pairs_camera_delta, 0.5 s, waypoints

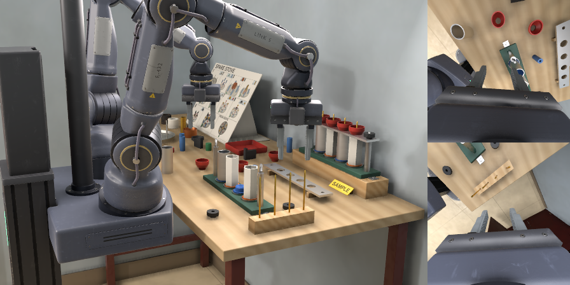R 182 26 1223, 0 96 27, 100 3 -9, 49. L -37 -55 1631, 0 97 25, 100 2 -9, 55. Base. Camera 549, 0 -97 -26

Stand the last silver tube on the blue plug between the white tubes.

R: position x=+0 y=+0 z=+1 rotation rx=-0.1 ry=+0.0 rz=-0.1 | L: position x=-110 y=+36 z=+88 rotation rx=+0.4 ry=+0.0 rz=+0.1 | base forward=+0 left=+0 turn_left=+0.0
